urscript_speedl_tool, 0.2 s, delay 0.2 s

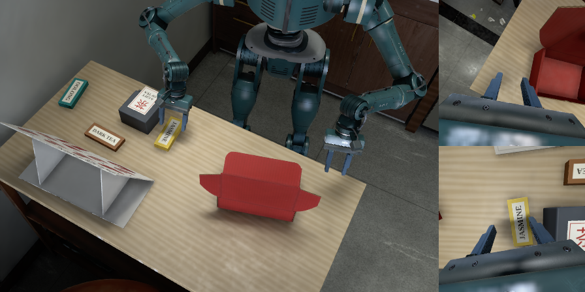R -148 1229 950, -12 96 -27, -95 -3 32, 70. L 365 1153 722, -11 90 -42, -98 -2 21, 40. Base. Camera 1314, 1 82 57, 100 -1 0

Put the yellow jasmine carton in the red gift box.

speedl(in_tool([0.000, 0.000, 0.000, 0.00, 0.00, 0.00]), a=5) # right
rq_move(93) # right
speedl(in_tool([0.000, 0.000, 0.000, 0.00, 0.00, 0.00]), a=5) # left
rq_move(162) # left
set_base([0.000, 0.000, 0.00])
